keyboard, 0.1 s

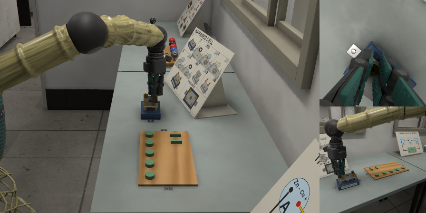R -5 644 1505, 1 100 1, 46 0 -89, 12. Camera 728, 1 43 90, 100 -2 0

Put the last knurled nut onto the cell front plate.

> r1 e10 x12
